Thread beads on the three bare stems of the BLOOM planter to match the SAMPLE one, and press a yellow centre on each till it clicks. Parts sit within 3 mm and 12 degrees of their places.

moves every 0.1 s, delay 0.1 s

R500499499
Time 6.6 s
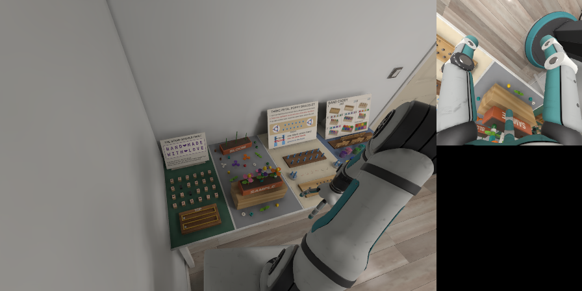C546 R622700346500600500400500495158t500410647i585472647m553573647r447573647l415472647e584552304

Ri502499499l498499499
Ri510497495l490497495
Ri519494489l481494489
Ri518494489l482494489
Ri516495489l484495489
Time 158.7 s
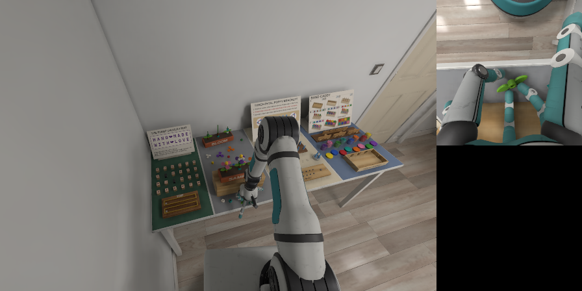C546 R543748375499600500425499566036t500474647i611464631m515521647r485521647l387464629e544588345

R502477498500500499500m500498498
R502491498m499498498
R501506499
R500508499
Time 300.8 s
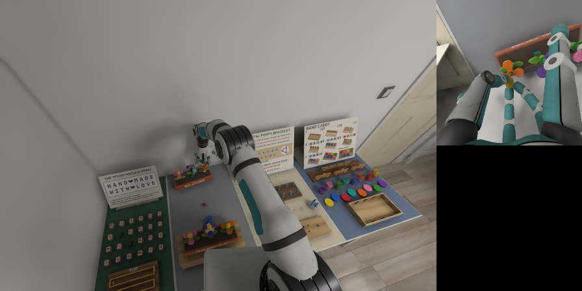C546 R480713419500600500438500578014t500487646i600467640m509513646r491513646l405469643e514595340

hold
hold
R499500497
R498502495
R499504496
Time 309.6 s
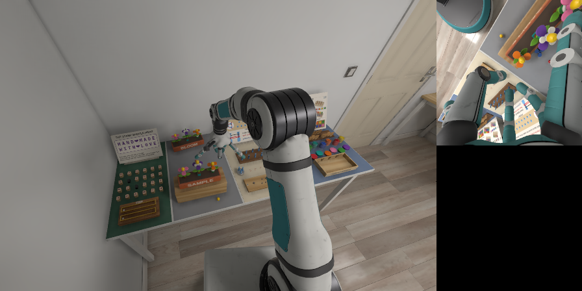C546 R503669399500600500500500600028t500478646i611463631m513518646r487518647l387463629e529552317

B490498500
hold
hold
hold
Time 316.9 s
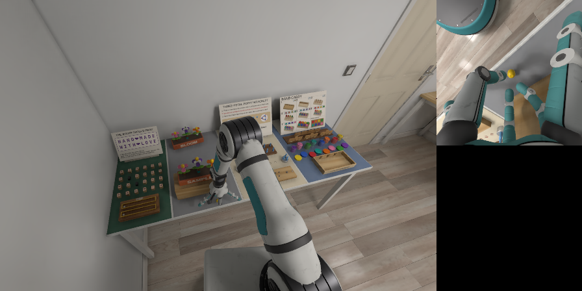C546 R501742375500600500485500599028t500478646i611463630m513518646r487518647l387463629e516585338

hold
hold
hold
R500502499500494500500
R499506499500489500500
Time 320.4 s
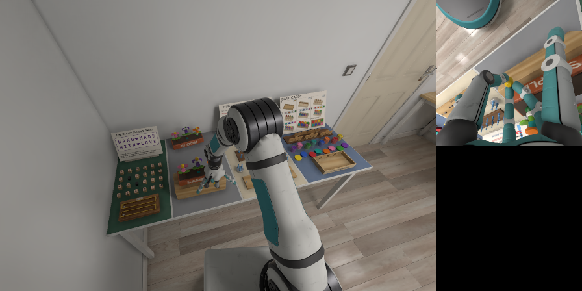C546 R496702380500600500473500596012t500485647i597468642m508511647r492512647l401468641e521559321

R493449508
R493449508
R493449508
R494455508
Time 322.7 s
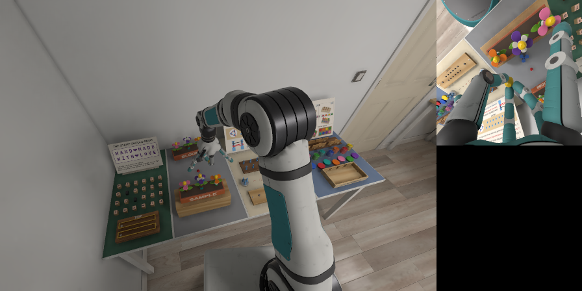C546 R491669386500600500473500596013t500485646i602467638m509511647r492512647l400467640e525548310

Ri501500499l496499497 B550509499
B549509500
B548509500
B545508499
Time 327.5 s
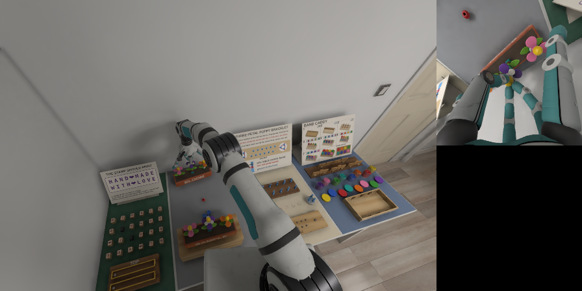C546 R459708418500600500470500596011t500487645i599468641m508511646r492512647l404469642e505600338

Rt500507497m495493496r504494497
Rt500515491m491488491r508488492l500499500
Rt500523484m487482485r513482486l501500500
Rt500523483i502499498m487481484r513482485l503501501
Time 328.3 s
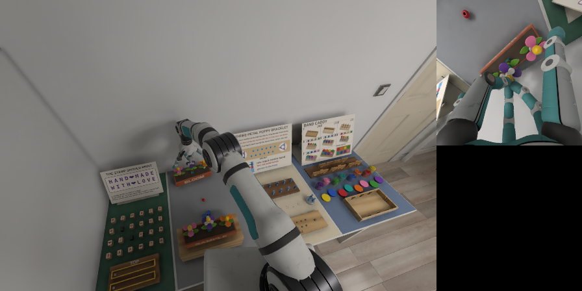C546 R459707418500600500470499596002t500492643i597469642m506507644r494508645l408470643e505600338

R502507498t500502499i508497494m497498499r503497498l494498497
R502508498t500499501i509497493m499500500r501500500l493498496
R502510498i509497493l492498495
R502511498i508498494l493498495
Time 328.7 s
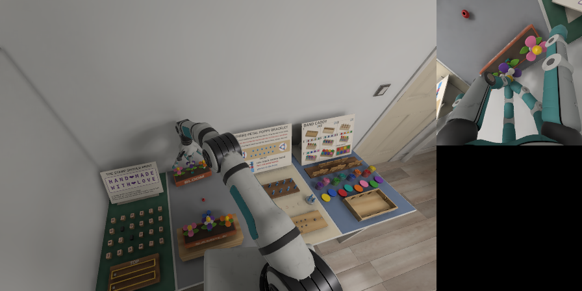C546 R459707419499600501470499596003t500491644i600467640m506507644r493508645l403468641e505600338

R502513497i507498494l495498496
R501499499500500500500i506498495l496499497
hold
Rr502499499
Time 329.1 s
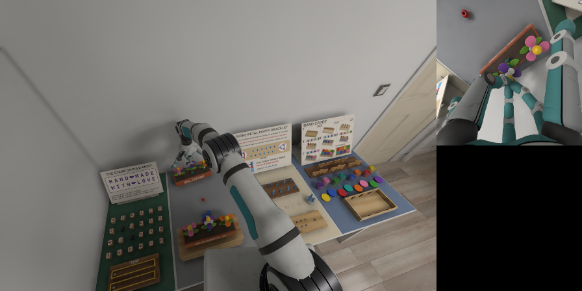C546 R459707419499600501470499596004t500490644i605466636m507507644r493508645l396466636e504600338

R502500498500500500500
hold
hold
R501499499
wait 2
Rt500501500
R501499499
hold
Rr502498499
R501499499
Rm498499499
Ri501500499m499499500r501499500
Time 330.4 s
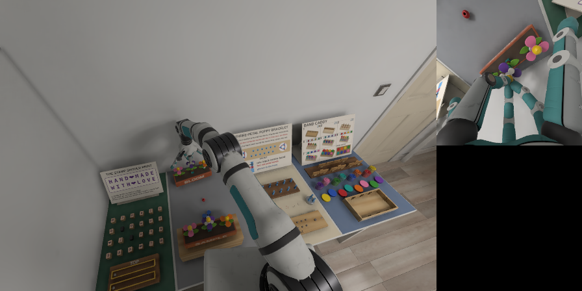C546 R459707418500600500470500596003t500491644i607465635m507507645r493508645l394466635e505600338

R502500498500500499500i501500500m500501500r500501500
Rt500499500
Ri501500499m501501500r499501500
Rt500498500i500499500m501501500r499501500
Rt500497500i498500502m501502500r499502500
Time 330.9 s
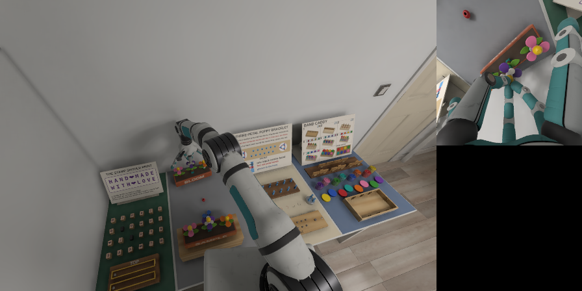C546 R459707418501600500470500596005t500490644i607465634m507508645r492509645l394466635e505600338

Rt500492501i501500500m504506500r496506500l499500499
Rt500489502i503499497m505509502r495508501l496499497
Rt500492502i505499496m505509502l495498496
Rt500497501m502504501r499503501l495498496
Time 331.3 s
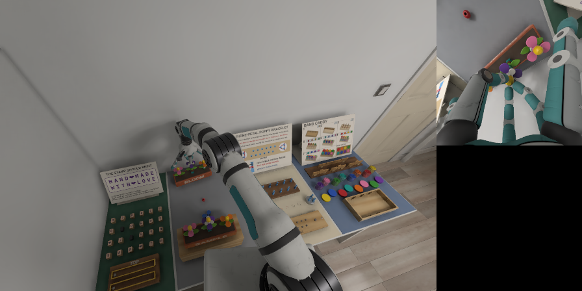C546 R460707418501600500470500596021t500481645i607465634m511514645r489515646l392465633e505600338

Rt500497501m502503501r498503501l497499497
R501497499t500494500i504499496m503505500r496505500
R501491499t500490500i503499497m505508500r494508500
R501483498t500489500i503499497m506509500r493509500l497499497
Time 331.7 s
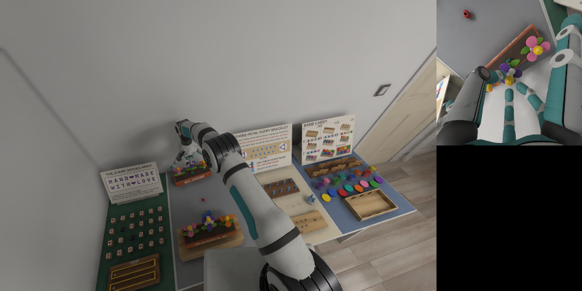C546 R460707418501600500470500596029t500477646i610464632m514518646r487518647l389464631e505600338

R505478489t500489500m507510500r493510500
R510477474t500492500
R514479464i503499497
R516483459
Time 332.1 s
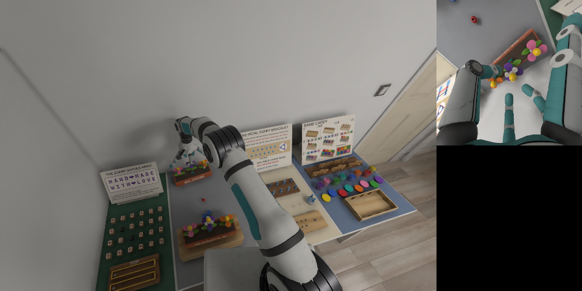C546 R462698411500600501471500596057t500463646i611464631m521530646r478529646l389464631e507582332

R517487458
R516488459
R514490465
R511493473
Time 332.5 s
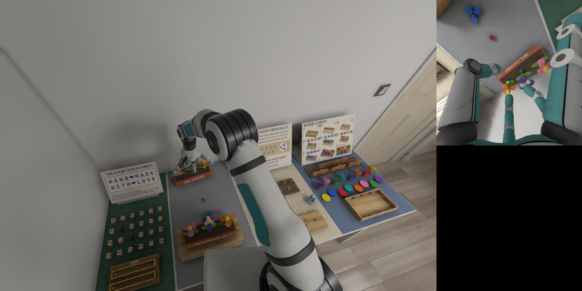C546 R469692393500600501470499596059t500462646i611464631m522531646r478530646l389464631e511566323

R507496484
R503498493
R502499498499500500500
hold
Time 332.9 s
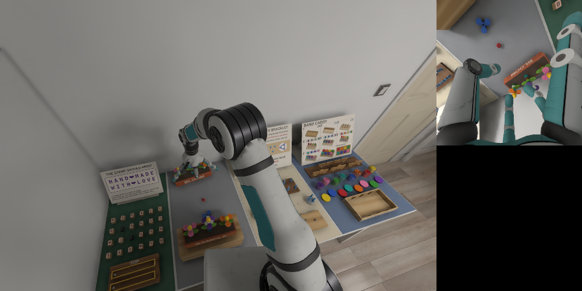C546 R471691388500600500470500596059t500462646i611464631m522531646r478530646l389464631e512563321

hold
hold
hold
hold
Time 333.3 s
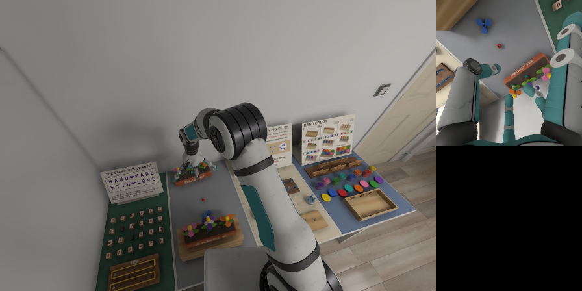C546 R471691388500600500470500596059t500462646i611464631m522531646r478530646l389464631e512563321

hold
hold
hold
hold
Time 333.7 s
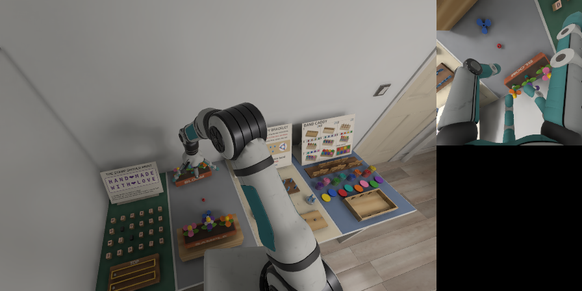C546 R471691388500600500470500596059t500462646i611464631m522531646r478530646l389464631e512563321

done
